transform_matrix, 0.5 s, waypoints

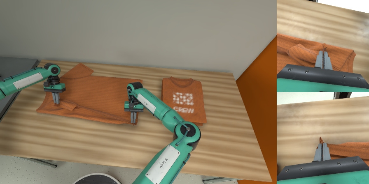R 538 -261 48, -59 0 -81, -8 100 6, 3. L 609 235 77, -59 -1 -81, 0 100 -1, 4. Base. Camera 183 -317 884, 56 4 -83, 9 -100 1
right matrix: -0.803 -0.081 -0.590 0.538 -0.100 0.995 -0.001 -0.261 0.587 0.058 -0.807 0.048; gripper: 0.003
left matrix: -0.808 0.003 -0.589 0.609 0.008 1.000 -0.006 0.235 0.589 -0.010 -0.808 0.077; gripper: 0.004
base: 0.000 0.000 0.000

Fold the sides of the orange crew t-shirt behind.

right matrix: -0.773 -0.061 -0.631 0.543 -0.079 0.997 0.000 -0.260 0.629 0.050 -0.776 0.033; gripper: 0.005
left matrix: -0.774 0.005 -0.633 0.616 0.008 1.000 -0.003 0.235 0.633 -0.008 -0.774 0.044; gripper: 0.000
